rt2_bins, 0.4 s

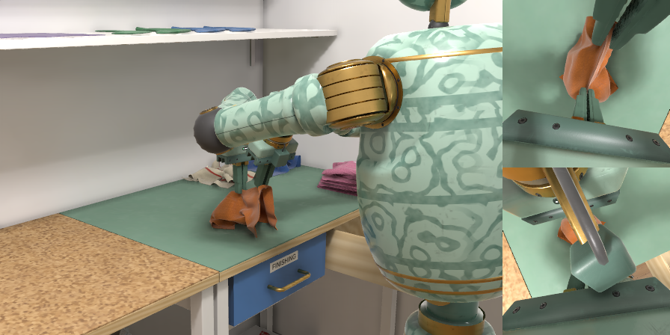R 470 98 929, 42 -3 -91, -7 -100 0, 7. L 561 91 891, -1 -1 -100, 6 100 -1, 2. Base. Camera -598 1001 1312, 75 -61 -24, -63 -78 0

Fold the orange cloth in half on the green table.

0 128 128 128 128 128 128 242 128 128 128 128 128 128 220 128 128 128
